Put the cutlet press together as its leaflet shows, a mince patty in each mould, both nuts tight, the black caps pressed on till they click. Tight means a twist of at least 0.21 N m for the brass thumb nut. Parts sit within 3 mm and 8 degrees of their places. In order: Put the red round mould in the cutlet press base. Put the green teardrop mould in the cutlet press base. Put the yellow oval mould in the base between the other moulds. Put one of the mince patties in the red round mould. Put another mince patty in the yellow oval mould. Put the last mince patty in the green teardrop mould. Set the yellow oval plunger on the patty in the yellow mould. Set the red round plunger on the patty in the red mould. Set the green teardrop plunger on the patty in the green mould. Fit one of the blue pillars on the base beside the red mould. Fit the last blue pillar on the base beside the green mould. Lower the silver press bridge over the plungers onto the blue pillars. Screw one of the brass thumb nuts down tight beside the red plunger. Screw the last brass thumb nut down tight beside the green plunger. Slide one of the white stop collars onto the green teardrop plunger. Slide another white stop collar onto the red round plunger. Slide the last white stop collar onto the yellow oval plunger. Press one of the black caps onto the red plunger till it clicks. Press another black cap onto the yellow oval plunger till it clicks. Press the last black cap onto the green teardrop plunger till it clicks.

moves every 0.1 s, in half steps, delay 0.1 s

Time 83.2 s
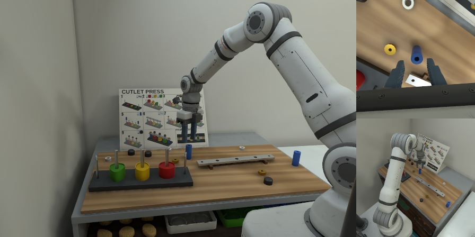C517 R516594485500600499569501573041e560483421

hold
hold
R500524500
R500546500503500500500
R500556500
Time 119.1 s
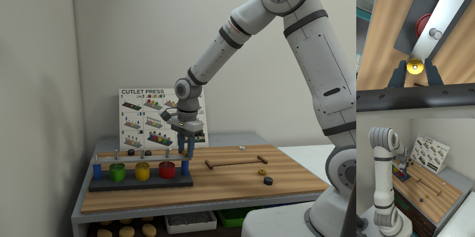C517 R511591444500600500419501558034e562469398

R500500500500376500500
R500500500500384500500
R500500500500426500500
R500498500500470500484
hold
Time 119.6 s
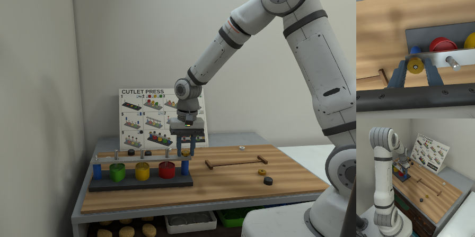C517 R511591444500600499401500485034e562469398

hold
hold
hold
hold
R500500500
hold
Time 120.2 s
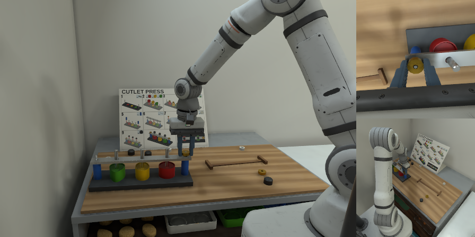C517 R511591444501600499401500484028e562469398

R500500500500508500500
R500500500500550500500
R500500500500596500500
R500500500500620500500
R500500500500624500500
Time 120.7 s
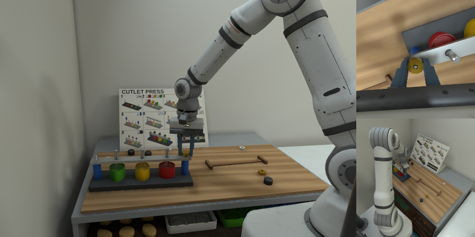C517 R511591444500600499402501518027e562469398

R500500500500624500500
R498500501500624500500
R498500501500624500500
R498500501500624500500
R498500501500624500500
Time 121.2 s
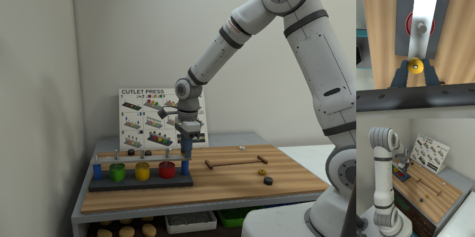C517 R511591444500600499474501596027e562469398

R498500501500624500500
R498500501500624500500
R498500504500624500500
R498500504500624500500
R498500504500624500500
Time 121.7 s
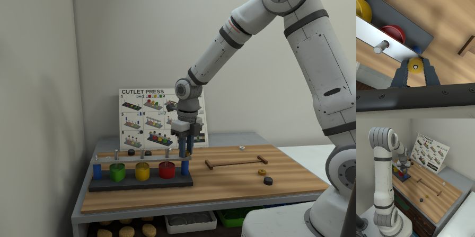C517 R511591443500600500582500557027e562469398

R500500503500624500500
R501500504500624500500
R501498504500624500500
R501498504500624500500
R501498504500624500500
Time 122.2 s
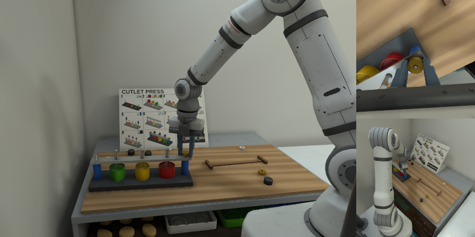C517 R511591443500600500592500461027e562469398

R501498504500624500500
R502498503500626500500
R502498503500626500500
R502498503500624500500
R502498503500616500500
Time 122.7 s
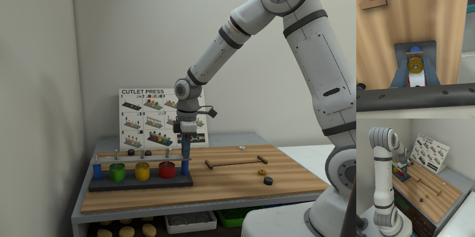C517 R511591444500600500505500400027e562469398

R501498502500574500500
R501498502500530500500
hold
hold
R501498502500498500510
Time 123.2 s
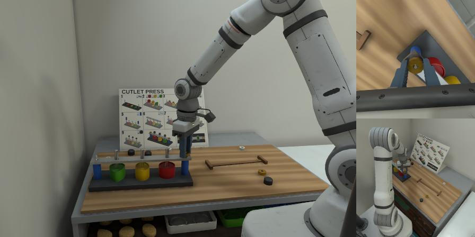C517 R511591444500600500451500413027e562469398

R501498502500498500507
hold
hold
R502500499500492500500
R502500499500450500500
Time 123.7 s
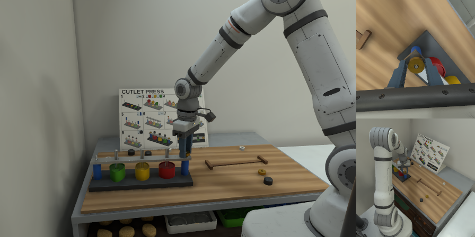C517 R511591444500600500451500413034e562469398

R500500500500404500500
R500500500500380500500
R500500500500376500500
R500500500500376500500
R500500500500376500500
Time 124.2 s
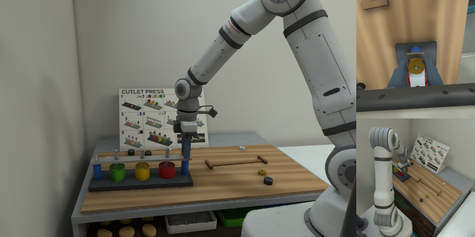C517 R511591444500600500528500404034e562469398

R500500500500376500500
R500498500500376500500
R500498500500376500500
R500500500500376500500
R500500500500376500500
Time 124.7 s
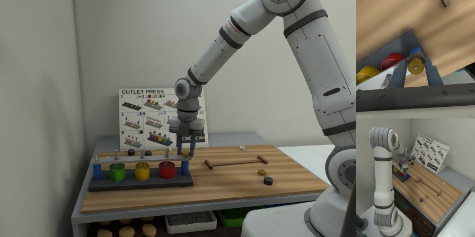C517 R511591444500600500599500483034e562469398

R502500499500376500500
R502500499500376500500
R500500500500376500500
R500500500502376499500
R500500500502376499500
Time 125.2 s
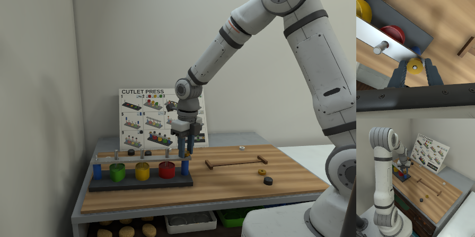C517 R511591444500600499558500581034e562469398

R499498498500376500500
R500498500500376500500
R500500500500376500500
R500500500500376500500
R500500500500376500500
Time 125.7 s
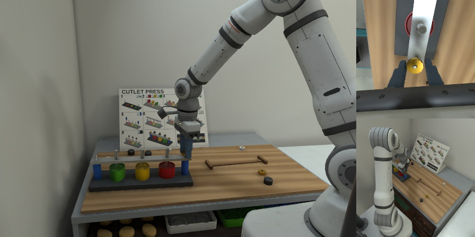C517 R511591444500600500452500588034e562469398

R500500500500376500500
R500500500500376500500
R500500500500384500500
R500500500500426500500
R502498499500472500483
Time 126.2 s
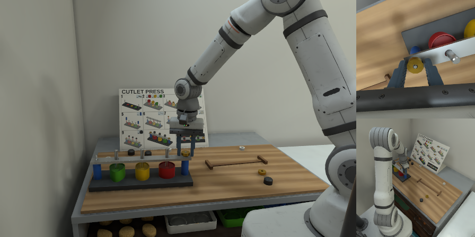C517 R511591444500600500400500497034e562469398

hold
R500500500
hold
hold
hold
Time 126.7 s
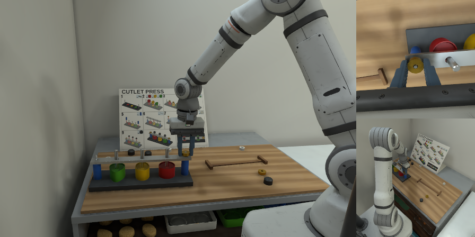C517 R511591444500600500401500484028e562469398

R500500500500508500500
R500500500500550500500
R500500500500594500500
R500500500500618500500
R500500500500624500500
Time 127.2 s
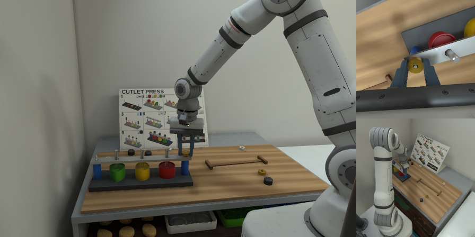C517 R511591444500600499402500518027e562469398

R500500500500624500500
R498500501500624500500
R498500501500624500500
R498500501500624500500
R498500501500624500500
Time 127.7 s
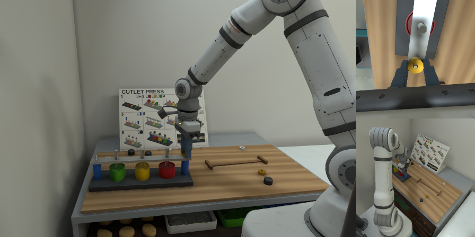C517 R511591444500600500473501596027e562469398

R498500501500624500500
R498500501500624500500
R498500504500624500500
R498500504500624500500
R498500504500624500500
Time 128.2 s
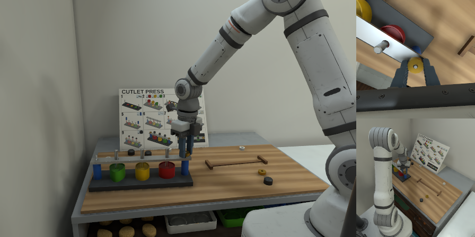C517 R511591443500600500575500566027e562469398

R500500503500626500500
R501500504500626500500
R501500504500624500500
R501500504500624500500
R501500504502624499500
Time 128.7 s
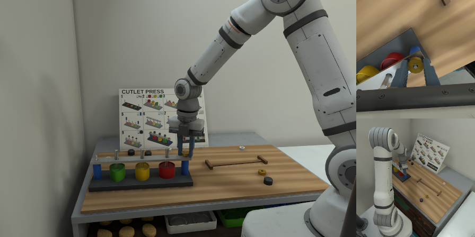C517 R511591443500600499587499451027e562469398

R501498504502624499500
R502498503500624500500
R502498503500624500500
R502498503500624500500
R502498503502616499500
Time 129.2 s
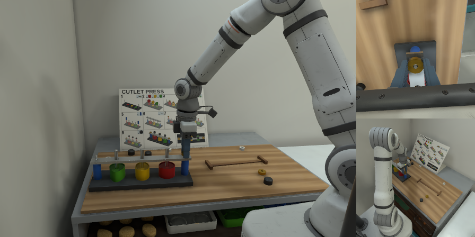C517 R511591444500600499505499400027e562469398

R501498502502574499500
R501498502500530500500
hold
hold
R501498502500498500510
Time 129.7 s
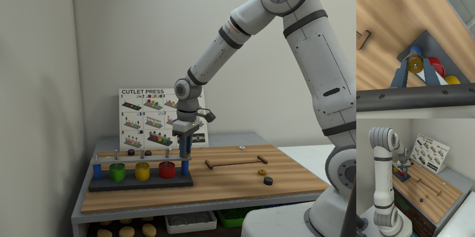C517 R511591444500600500451500413027e562469398

R501498502500498500507
hold
hold
R502500499500492500500
R502500499500450500500
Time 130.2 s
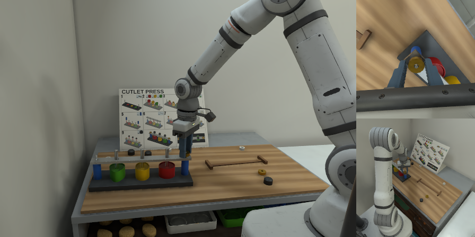C517 R511591444500600500452500412034e562469398

R500500500500406500500
R500500500500382500500
R500500500500376500500
R500500500500376500500
R500500500500376500500
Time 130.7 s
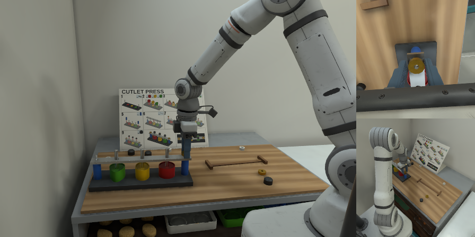C517 R511591444500600500528499404034e562469398

R500500500500376500500
R500500500500376500500
R500498500500376500500
R500500500500376500500
R500500500500376500500
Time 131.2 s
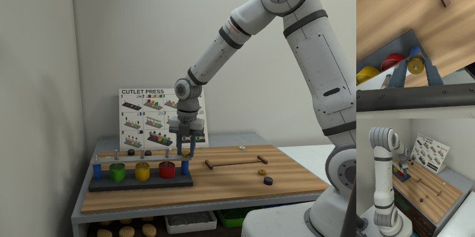C517 R511591444500600500599500483034e562469398

R502500499500376500500
R500498500500376500500
R500498500500376500500
R500500500500376500500
R500500500500376500500
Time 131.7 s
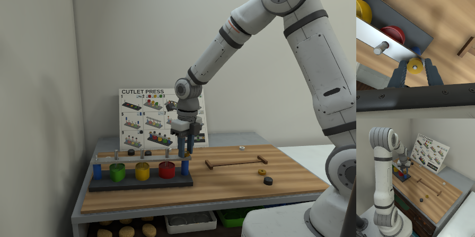C517 R511591444500600499558500581034e562469398

R500500500500376500500
R500500500502376499500
R500500500502376499500
R500500497500376500500
R500500500500376500500
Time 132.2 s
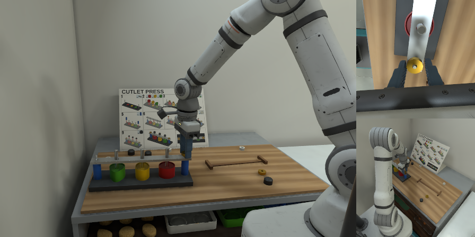C517 R511591444501600500452500588034e562469398

R500500500500376500500
R500498500500376500500
R500498500500384500500
R500500500500426500500
R500500500500470500484
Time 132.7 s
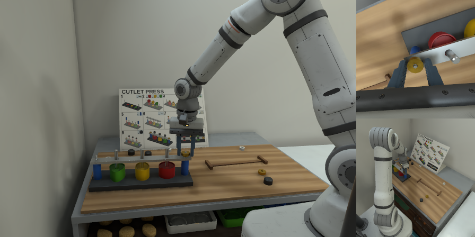C517 R511591444501600500400501497034e562469398

hold
hold
hold
R500500500500510500500
R500500500500550500500
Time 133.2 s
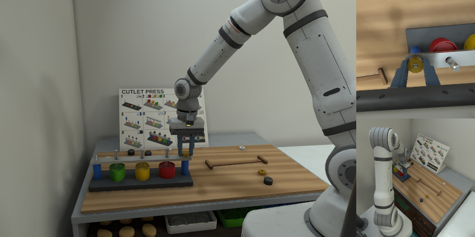C517 R511591444501600500401501484027e562469398

R500500500500594500500
R500500500500620500500
R500500500500624500500
R500500500500624500500
R498500501500624500500
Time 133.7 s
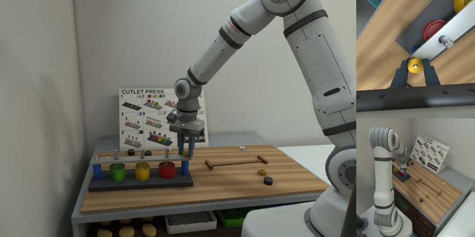C517 R511591444501600500426501567027e562469398

R498500501500624500500
R498500501500624500500
R498500501500624500500
R498500501500624500500
R497500502500624500500
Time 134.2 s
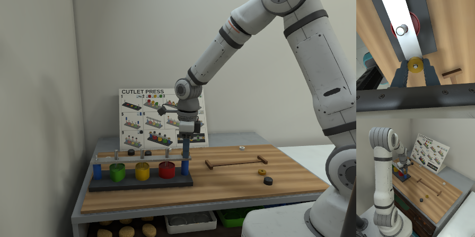C517 R511591444501600499518501598027e562469398

R498500504500626500500
R498500504500626500500
R498498504503624500500
R498498504503624500500
R499498506502624499500
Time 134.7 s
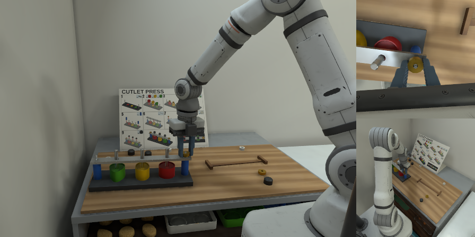C517 R511591443501600499596500527027e562469398

R501498504500624500500
R501498504500624500500
R501498504502624499500
R501498504502624499500
R502498503502624499500
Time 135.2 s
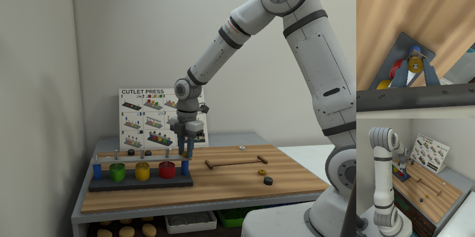C517 R511591443500600499566499425027e562469398

R502498503502624499500
R502498503502624499500
R502498503502616499500
R503498500502576499500
R503498500
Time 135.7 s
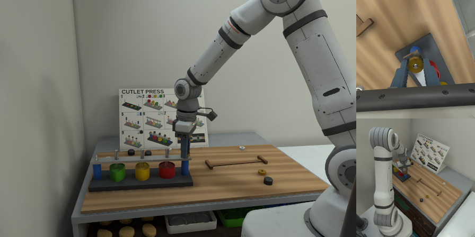C517 R511591444500600499463500407027e562469398

hold
hold
R503498500500500500510
R503498500500500500507
hold
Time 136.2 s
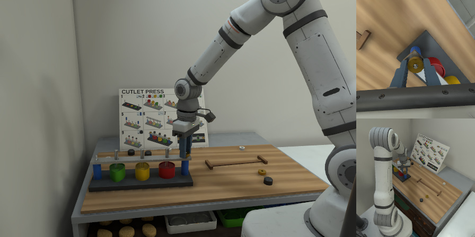C517 R511591444500600499451499413033e562469398

hold
R500500500502474499500
R500500500500430500500
R500500500500396500500
R500500500500384500500
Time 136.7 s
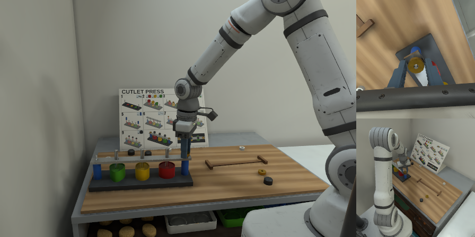C517 R511591444500600500492500400034e562469398

R500500500500382500500
R500498500500382500500
R500498500500384500500
R500500500500384500500
R500500500500382500500
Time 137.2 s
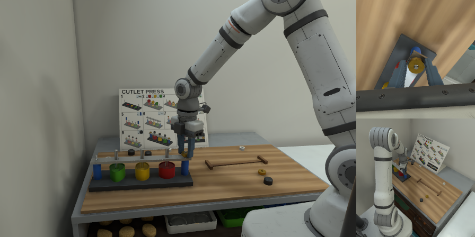C517 R511591444500600500576500435034e562469398

R500500500500382500500
R500500500500384500500
R500500500500384500500
R500500500500382500500
R502500499500382500500
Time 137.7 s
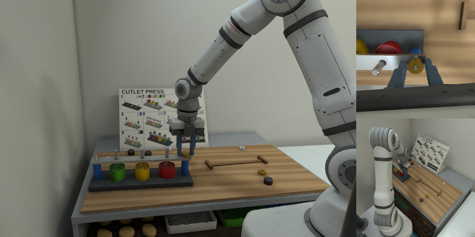C517 R511591444500600500594500535034e562469398

R502500499502384499500
R500498500502384499500
R500498500500382500500
R500500500500382500500
R500500500500384500500
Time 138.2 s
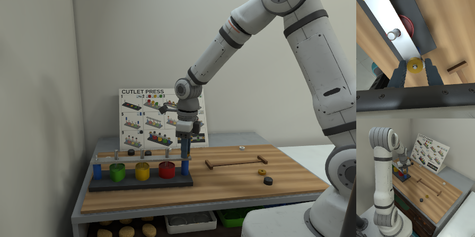C517 R511591444500600500515500599034e562469398

R499500498500384500500
R500500500500382500500
R500500500500382500500
R500500500502384499500
R500500500502384499500
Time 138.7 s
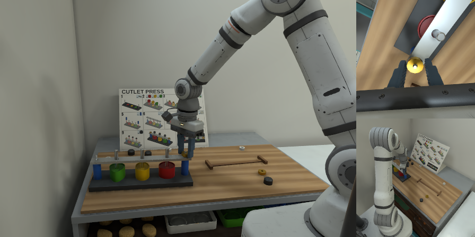C517 R511591444500600499421501562034e562469398

R500498500500382500500
R500498500500382500500
R500500500500408500500
R500500500500454500500
R500500500500488500483
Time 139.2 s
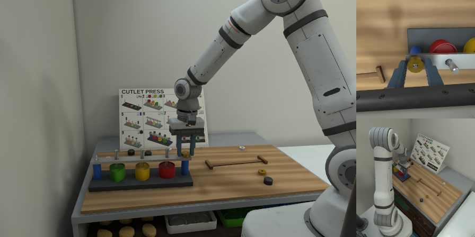C517 R511591444501600500403501474034e562469398

hold
hold
hold
hold
hold
R500500500500524500500
